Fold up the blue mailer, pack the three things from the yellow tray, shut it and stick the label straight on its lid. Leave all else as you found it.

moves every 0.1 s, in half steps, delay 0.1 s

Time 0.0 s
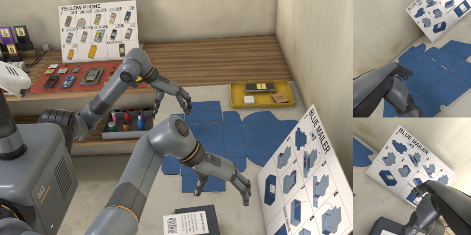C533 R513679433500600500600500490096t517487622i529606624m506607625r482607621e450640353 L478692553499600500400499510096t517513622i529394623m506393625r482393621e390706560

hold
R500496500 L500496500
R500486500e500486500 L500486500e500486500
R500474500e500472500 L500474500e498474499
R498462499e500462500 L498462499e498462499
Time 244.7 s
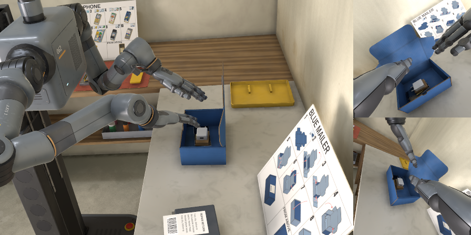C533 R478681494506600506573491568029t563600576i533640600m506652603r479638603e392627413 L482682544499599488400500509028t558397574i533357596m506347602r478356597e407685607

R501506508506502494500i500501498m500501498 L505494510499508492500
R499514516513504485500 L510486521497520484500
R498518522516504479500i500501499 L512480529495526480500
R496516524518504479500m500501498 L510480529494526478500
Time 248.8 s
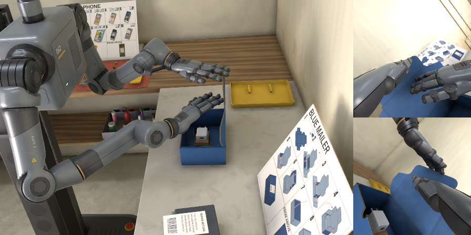C533 R504692528555573541558431544026t558603574i533643597m506650605r478644597e388679453 L507670540545586475426551544030t558397574i533357596m506343597r478351591e406685607

L468542504r501504506
L468546504m500505506
R502502498 L470546504m500506508r501507510
R481512485 L480540502501498510500m500506508r501509512
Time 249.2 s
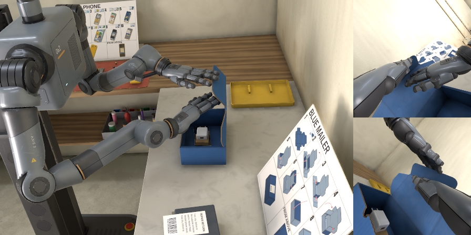C533 R504691528555573541558431544026t558603574i533643597m506650605r478644597e389679453 L499675541546585475427552544031t558397574i533357596m506343596r477350589e395685609

R460522471 L488528501m500506507r501509510
R449526462 L490520503m500507508r501507508
R445526460 L490518503r501507507
R445524458 L492522503i500499499
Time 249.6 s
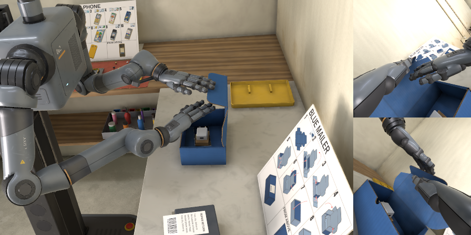C533 R495696521555573541558431544026t558603574i533643597m506650605r478644597e380677448 L496680541544586475426551544028t558397574i533357596m506349603r478357599e389685610

R444522454 L494524502m500502503
R440518446 L496526500i500501500
R440514444 L498526500i500501501m500503503r500503503
R448510454 L500528500m500502502r500503503
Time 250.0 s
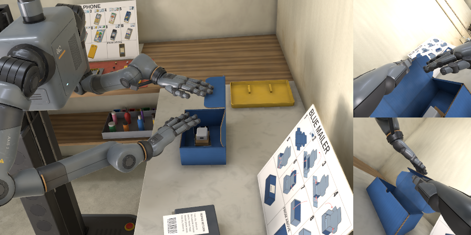C533 R482700510555573541558431544026t558603574i533643597m506650605r478644597e367669441 L494683541544586475426551544027t558397574i533357596m506349605r478359600e386685610

R463506465 L502534500m500501501r500502502
R481504481 L506538500m500502501
R496502494 L510536499m500501501r500502502
L510526501m500501500r500502502
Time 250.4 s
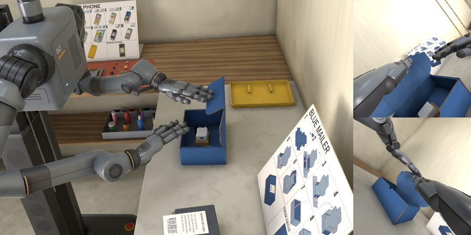C533 R475701504555573541558431543026t558603574i533643597m506650605r478644597e359661436 L494689541544586475426551544027t558397574i533357596m506350604r478357598e384685610

R504498498 L504510502m500500499
R511486487 L496482500m500499498
R516470477 L492458503m500500499
R518464473 L491450515500506504500m500498498
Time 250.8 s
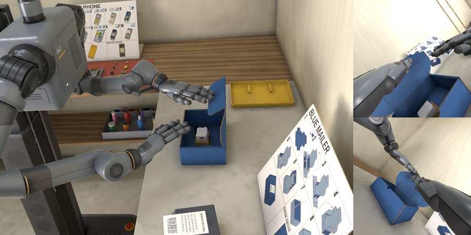C533 R477699502555573541558431544026t558603574i533643597m506650605r478644597e360660435 L494688541544587475425550544028t558397574i533357596m506349603r478357598e384685610

R518464477 L494454529500514502500m500499499r500501501
R517462485 L498460548502522502500
R513462489 L499466562500528502500m500499500r500499500
R511462491 L499468566500532500500r500499499
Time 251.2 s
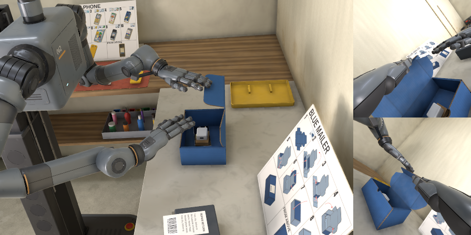C533 R481690497555573541559432543026t558603574i533643597m506650605r478644597e363654428 L493678551538587470432549555029t558397574i533357596m506347601r478358599e391679628

R511466491 L499470562500532500500r500499498
R508480493 L499480536500520502500r500499498
hold
R500500498 L500500498
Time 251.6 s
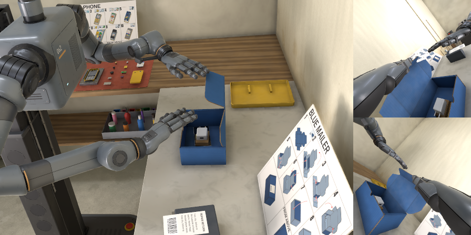C533 R482685496555573541558432544026t558603574i533643597m506650605r478644597e365652426 L493673560533587464441549564029t558397574i533357596m506347601r478357597e395668644

hold
hold
hold
hold
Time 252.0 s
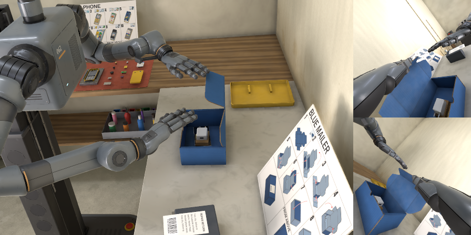C533 R482685496555573541558431544026t558603574i533643597m506650605r478644597e365652427 L493673560533587464441549564029t558397574i533357596m506347601r478356597e395668644

hold
hold
Lt503502501i500502502m500501500
R500500502 Lt519519511i499510510m500507506r500501502
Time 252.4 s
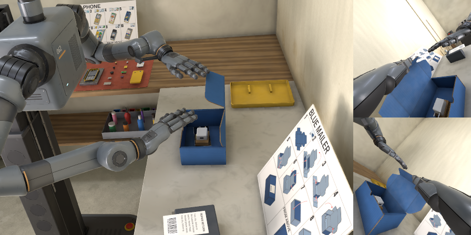C533 R482685496555573541558431543026t558603574i533643597m506650605r478644597e365652427 L493673560533587464441549564029t558397574i533357596m506347601r478356597e395668644

Lt521547530i497522520m500517514r501510510
Lt500574543i497530522m500528517r502521517
Lt457588539i498522515m500536516r503525517
Lt441570520i498516508m500524508r502518511
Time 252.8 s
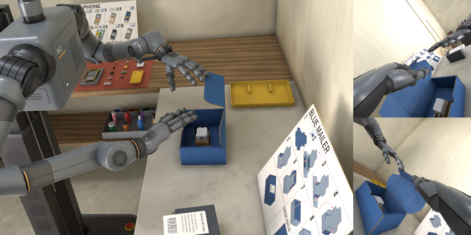C533 R482685496555573541558431544026t558603574i533643597m506650605r478644597e365653427 L493673560533587464441549564073t564471619i530386620m506376620r480376614e395668644

L500502502500500500500t459539504m500519505r502516507
Lt483519496m500513502r501511504
Lt491508498m500511502
Lm500507501
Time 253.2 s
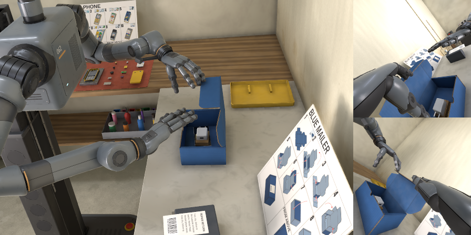C533 R482685496555573541558431544026t558603574i533643597m506650605r478644597e365653427 L493673560533587464441549564096t523511623i529396624m506394624r482392620e395668644

hold
Rm500501498
Rt504497501i500498502 Lm500502500
Rt520479513i499490511m500493506r500497503 Lm500501500
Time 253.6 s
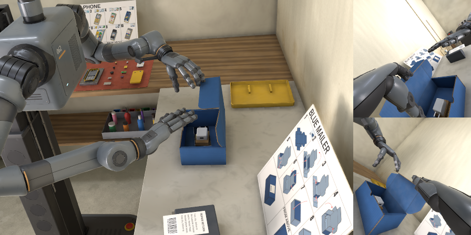C533 R482685496555573541558431544026t558603574i533642597m506649606r478644597e365653427 L493673560533587464441549564096t517513621i529396624m506396625r482393621e395668644

Rt520450531i497479519m500484511r501488511 Lm500500501
Rt496424544i497471521m500471514r502479517 Lm500499500
Rt452412537i498479514m500470511r503474517 Lm500499500
Rt441432518i498484508m500477505 Lm500499500
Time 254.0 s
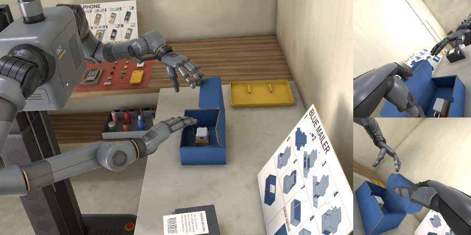C533 R482685496555573541558431544062t572541613i530617618m506624622r480628611e365653427 L493673560533587464441549564096t517513621i529396624m506395625r482393621e395668645

Rt457463503r502484507 Lm500499500
Rt482483496 Lm500499500
Rt493494498 Lm500499500
R496490498498494506500 L497498514498506504500
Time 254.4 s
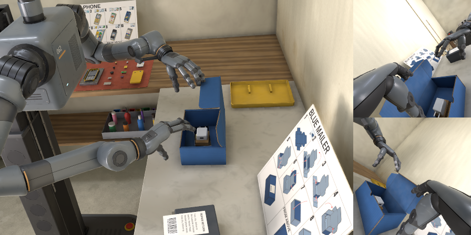C533 R482685496555573541558431544096t519489622i529606624m506607625r482608621e365653427 L493673560533587464441549564096t517513621i529396624m506394625r482393621e395668644

R494474496497486514500 L493494535499514510500
R492464499498480520500 L490490549499518514500e504434558
R492460499498478522500 L490490555497518516500
R492462499496480522500 L490490555497518516500
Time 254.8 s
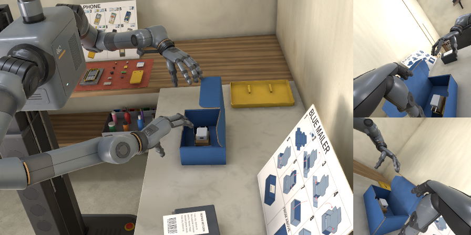C533 R480679496542579545560439551096t517488622i529605624m506607625r482607621e372638418 L491671568523589460444546569096t517513621i529396624m506393625r482392621e396659653

R492460501496478522500 L490488553497520516500
R492464499498480520500 L490488549497518514500
R495466492497484518500 L491488545497516512500
R493468492497484518500 L491490541497516512500
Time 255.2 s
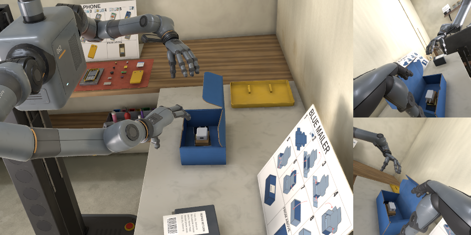C533 R478671496522585548561450561096t517487622i529605624m506607625r482607621e387607412 L489669579509589456449542575096t517513621i529396624m506393625r482393621e396650659

R492466495497482518500 L491490543497516514500
R492468497496482520500 L491488545497518514500
R494480496497488516500 L494492533499512510500
L497498512
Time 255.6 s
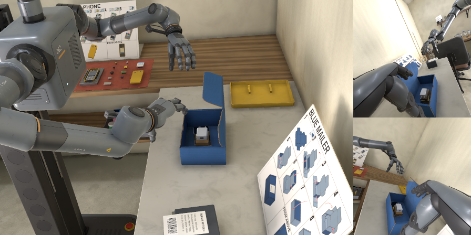C533 R476665494505588547559460570096t517487622i529605624m506607625r482607621e392599414 L486666588495588453455540580096t517513621i529396624m506393625r482393621e397649659

L498500502
hold
R500498500
hold
